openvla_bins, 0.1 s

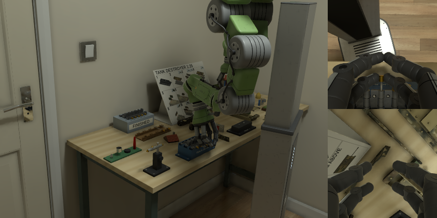R 365 -122 1994, -3 94 33, 100 3 1, 29, tips 18 -22 146, 18 23 147, -18 22 147, -18 -22 147. L 190 145 1428, 25 97 4, -69 21 -69, 0, tips 18 8 146, 18 -5 146, -18 -11 147, -18 9 148. Base. Camera 658, 3 -94 -33

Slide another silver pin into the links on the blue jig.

128 128 128 128 128 128 59 128 128 128 128 128 128 128 128 128 128 128 128 128 128 128 128 128 128 0 128 130 128 128 125 129 128 126 129 128 130 128 128 128 128
